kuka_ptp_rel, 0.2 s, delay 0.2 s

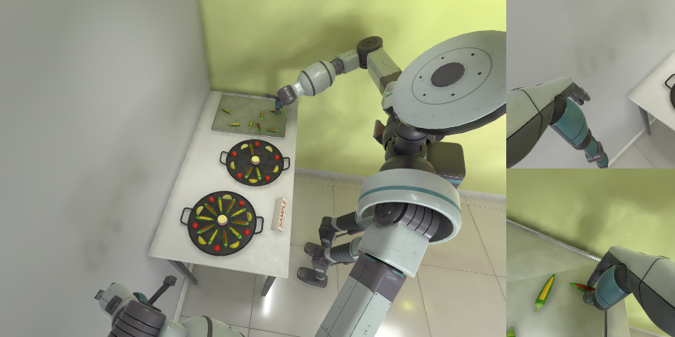R joints 97 73 -106 114 43 -89 137, 592 -514 906, 13 0 -99, 11 -99 2, 3, tips 22 41 153, 24 75 155, 9 54 87. L joints 35 65 11 95 65 -84 0, 639 658 1151, 0 0 -100, -100 0 0, 119, tips 21 13 152, 30 -130 154, 6 -130 154. Torso joints 522. Base. Camera 332 611 1925, 19 -54 -82, -93 -38 3

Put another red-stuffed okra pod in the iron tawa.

R: PTP_REL {A1 0.80, A2 -1.36, A3 -0.44, A4 4.26, A5 -1.01, A6 -1.61, A7 0.19}
R: GRIP(0.1)
L: PTP_REL {A1 0.26, A2 0.11, A3 0.04, A4 0.08, A5 0.10, A6 -0.10, A7 0.07}
SET_torso({t1 -1.3})
